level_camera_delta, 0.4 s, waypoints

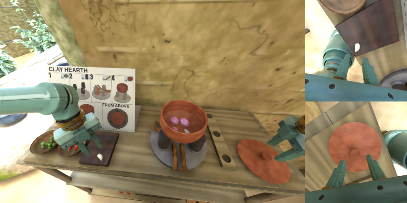R 436 377 170, -1 100 1, -34 1 -94, 48. L -210 377 176, 17 97 -17, 71 0 70, 29. Base. Head 5 41. Camera 1281, 0 66 75, 100 0 0

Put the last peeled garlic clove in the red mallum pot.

R500500500 L501554500500500500500
